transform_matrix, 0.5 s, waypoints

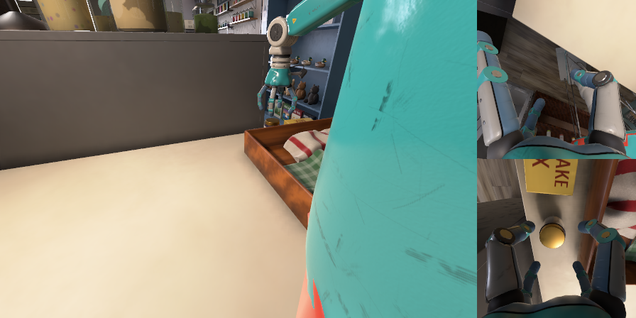R 334 -687 107, 0 0 -100, -9 100 0, 84, tips 0 -49 123, 49 0 123, 0 48 123, -48 0 123. L 350 202 228, 0 -1 -100, 59 -81 1, 58, tips 0 35 123, 97 0 108, 0 -36 123, -96 0 108. Base. Head -59 31. Camera 121 -77 294, 43 -73 -52, -86 -51 0
right matrix: -0.996 -0.094 -0.001 0.334 -0.094 0.996 -0.002 -0.687 0.002 -0.002 -1.000 0.107; gripper: 0.084; thumb: 0.000 -0.049 0.123; index: 0.049 0.000 0.123; middle: 0.000 0.048 0.123; ring: -0.048 0.000 0.123
left matrix: 0.809 0.588 -0.004 0.350 0.588 -0.809 -0.009 0.202 -0.008 0.005 -1.000 0.228; gripper: 0.058; thumb: 0.000 0.035 0.123; index: 0.097 0.000 0.108; middle: 0.000 -0.036 0.123; ring: -0.096 0.000 0.108
base: 0.000 0.000 0.000
head: -1.038 0.549

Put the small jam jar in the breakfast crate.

right matrix: -0.996 -0.094 -0.002 0.343 -0.094 0.996 -0.002 -0.691 0.002 -0.002 -1.000 0.052; index: 0.049 0.000 0.124; middle: 0.000 0.049 0.124
left index: 0.096 0.000 0.109; ring: -0.096 0.000 0.109
